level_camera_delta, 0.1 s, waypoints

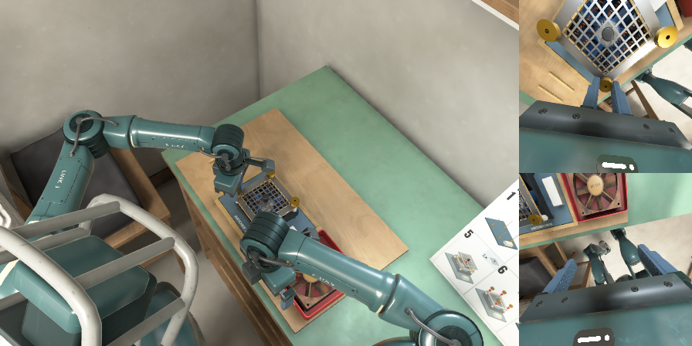R -8 847 292, 0 100 0, 58 0 -81, 110. L -86 945 553, 0 100 0, -36 0 -93, 22. Base. Camera 1854, -2 84 54, 100 3 0

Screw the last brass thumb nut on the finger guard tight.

R501500500 L501500499501586499496 B500500500
